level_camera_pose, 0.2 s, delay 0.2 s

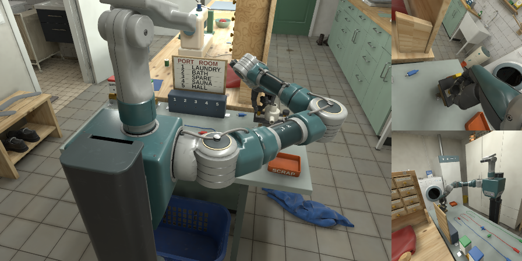R 259 551 939, -1 100 0, 89 0 46, 10, tips 13 30 123, 15 65 124, 7 44 70, -10 41 62, -21 40 56. Base. Camera 1558, 0 58 82, 100 0 0
R565638485499600500589500546010t500500500i500500500m500500500r500500500l500500500 B500500500

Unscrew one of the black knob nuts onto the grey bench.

R565638484499600500536501593000t504519494i503482494m500500495r500500496l500501497
